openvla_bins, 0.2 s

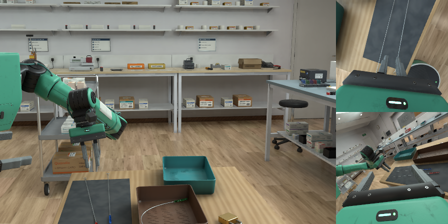R -378 89 965, 71 -6 70, 64 46 -62, 110. L -244 165 1247, 17 98 -4, -96 16 -25, 22. Camera 1265, 0 -98 -18

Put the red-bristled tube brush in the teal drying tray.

128 128 128 128 128 128 255 123 148 115 154 121 146 50
